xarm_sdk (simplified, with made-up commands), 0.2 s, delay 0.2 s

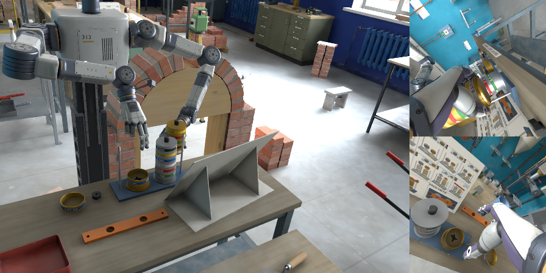R 544 11 227, 0 0 -100, 100 -1 0, 96, tips 15 -12 123, 24 106 124, 6 107 125, -10 40 66, -21 39 59. L 453 212 92, 94 -26 -21, 26 96 0, 75, tips 16 -3 124, 22 -93 125, 5 -93 125, -11 -92 121, -27 -93 108. Base. Camera 1554 -395 856, -72 50 -49, 52 85 10
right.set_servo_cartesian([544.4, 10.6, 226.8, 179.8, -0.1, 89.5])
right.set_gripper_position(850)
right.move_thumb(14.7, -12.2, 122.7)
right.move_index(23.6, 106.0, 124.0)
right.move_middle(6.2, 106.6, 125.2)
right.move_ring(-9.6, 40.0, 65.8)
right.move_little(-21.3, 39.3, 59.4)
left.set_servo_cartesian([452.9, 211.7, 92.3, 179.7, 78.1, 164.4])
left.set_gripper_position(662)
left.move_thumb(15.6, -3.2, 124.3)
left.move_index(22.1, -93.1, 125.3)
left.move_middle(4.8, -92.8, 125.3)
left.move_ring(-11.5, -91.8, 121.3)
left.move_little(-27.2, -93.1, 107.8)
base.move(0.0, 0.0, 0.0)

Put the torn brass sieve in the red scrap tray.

right.set_servo_cartesian([540.6, 12.6, 124.5, 180.1, -0.2, 89.6])
right.move_thumb(14.9, -12.0, 122.2)
right.move_index(23.6, 106.0, 124.1)
right.move_middle(6.0, 106.4, 125.7)
right.move_ring(-9.6, 40.0, 65.9)
right.move_little(-21.1, 39.3, 59.5)
left.set_servo_cartesian([453.1, 211.1, 92.7, 179.1, 78.1, 164.0])
left.set_gripper_position(528)
left.move_thumb(11.7, -39.5, 119.4)
left.move_index(20.8, -72.7, 125.2)
left.move_middle(4.7, -83.7, 125.1)
left.move_ring(-11.4, -85.6, 121.4)
left.move_little(-27.4, -93.4, 108.1)
